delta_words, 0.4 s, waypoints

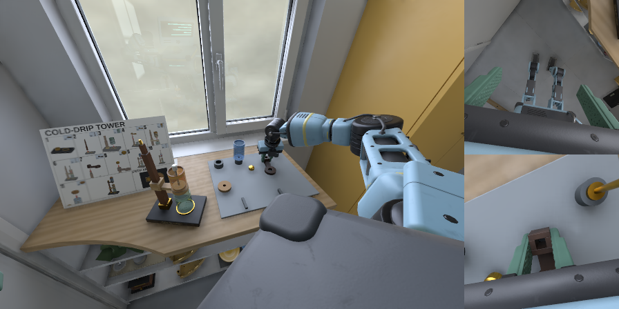R 176 492 634, -2 97 25, 99 0 11, 26. L -252 165 -3, 0 100 0, 67 0 74, 110. Base. Head -48 36. Camera 517, 0 59 81, 100 0 0

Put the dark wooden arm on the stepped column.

R left 11 up 28 near 7 ccw 3 close 26 L right 0 B500500500
